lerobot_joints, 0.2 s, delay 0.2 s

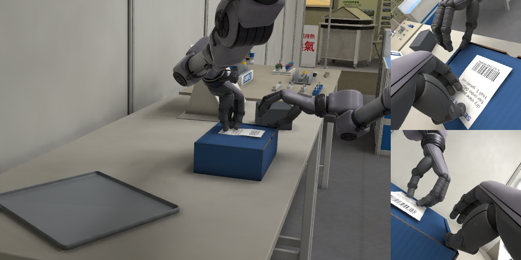R joints 20 5 35 -63 53 51, 601 -140 922, 53 51 -68, 49 47 74, 26, tips 16 29 124, 22 69 126, 5 69 126, -13 70 122, -33 70 109. L joints 42 -8 28 -148 57 102, 602 -16 914, 0 0 -100, -38 92 0, 21, tips 13 -30 124, 22 -65 125, 5 -66 125, -13 -67 122, -32 -68 109. Torso joints 617. Base. Camera -548 759 1242, 84 -49 -24, -49 -87 3
{"right_j1.pos": 20.3, "right_j2.pos": 4.7, "right_j3.pos": 35.2, "right_j4.pos": -63.4, "right_j5.pos": 53.0, "right_j6.pos": 50.7, "right_grip.pos": 27, "right_thumb_x.pos": 15.7, "right_thumb_y.pos": 28.8, "right_thumb_z.pos": 124.0, "right_index_x.pos": 22.5, "right_index_y.pos": 69.3, "right_index_z.pos": 125.5, "right_middle_x.pos": 5.0, "right_middle_y.pos": 69.4, "right_middle_z.pos": 125.5, "right_ring_x.pos": -12.8, "right_ring_y.pos": 69.9, "right_ring_z.pos": 121.8, "right_little_x.pos": -32.9, "right_little_y.pos": 70.0, "right_little_z.pos": 109.2, "left_j1.pos": 41.6, "left_j2.pos": -8.0, "left_j3.pos": 28.5, "left_j4.pos": -147.8, "left_j5.pos": 56.5, "left_j6.pos": 101.9, "left_grip.pos": 22, "left_thumb_x.pos": 13.0, "left_thumb_y.pos": -29.7, "left_thumb_z.pos": 123.7, "left_index_x.pos": 22.1, "left_index_y.pos": -65.2, "left_index_z.pos": 124.9, "left_middle_x.pos": 5.0, "left_middle_y.pos": -65.7, "left_middle_z.pos": 124.7, "left_ring_x.pos": -12.5, "left_ring_y.pos": -66.9, "left_ring_z.pos": 122.0, "left_little_x.pos": -32.4, "left_little_y.pos": -67.8, "left_little_z.pos": 109.2, "t1.pos": 616.6, "forward.pos": 0.0, "left.pos": 0.0, "turn_left.pos": 0.0}

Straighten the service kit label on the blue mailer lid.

{"right_j1.pos": 20.1, "right_j2.pos": 4.5, "right_j3.pos": 34.9, "right_j4.pos": -63.1, "right_j5.pos": 53.0, "right_j6.pos": 50.1, "right_grip.pos": 42, "right_thumb_x.pos": 13.7, "right_thumb_y.pos": 13.2, "right_thumb_z.pos": 125.6, "right_index_x.pos": 22.4, "right_index_y.pos": 69.3, "right_index_z.pos": 125.5, "right_middle_x.pos": 5.0, "right_middle_y.pos": 69.4, "right_middle_z.pos": 125.5, "right_ring_x.pos": -12.8, "right_ring_y.pos": 69.4, "right_ring_z.pos": 121.7, "right_little_x.pos": -33.0, "right_little_y.pos": 69.8, "right_little_z.pos": 109.2, "left_j1.pos": 40.7, "left_j2.pos": -8.4, "left_j3.pos": 28.7, "left_j4.pos": -147.9, "left_j5.pos": 56.8, "left_j6.pos": 100.5, "left_grip.pos": 25, "left_thumb_x.pos": 16.1, "left_thumb_y.pos": -26.6, "left_thumb_z.pos": 125.0, "left_index_x.pos": 22.0, "left_index_y.pos": -67.1, "left_index_z.pos": 125.1, "left_middle_x.pos": 5.0, "left_middle_y.pos": -65.7, "left_middle_z.pos": 124.6, "left_ring_x.pos": -12.1, "left_ring_y.pos": -66.9, "left_ring_z.pos": 122.0, "left_little_x.pos": -32.5, "left_little_y.pos": -67.7, "left_little_z.pos": 109.1, "t1.pos": 616.0, "forward.pos": 0.0, "left.pos": 0.0, "turn_left.pos": 0.0}
